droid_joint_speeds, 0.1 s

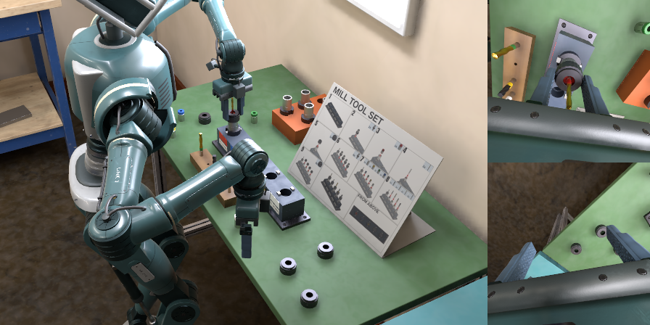R joints 120 109 -107 127 -91 105 -143, 261 -450 1029, 0 0 -100, 29 96 -1, 110. L joints 102 40 -112 126 -91 74 -164, 344 131 961, 0 0 -100, 93 37 1, 41. Torso joints 433. Base. Camera 35 -1441 2014, 17 77 -61, 98 -21 0

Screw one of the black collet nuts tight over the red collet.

[0.00, -0.01, 0.00, -0.01, 0.00, 0.00, 0.00, 0.00, -0.03, 0.00, 0.03, 0.00, -0.01, 0.03, 1.11, 0.49, 0.000, 0.000, 0.000, 0.00]
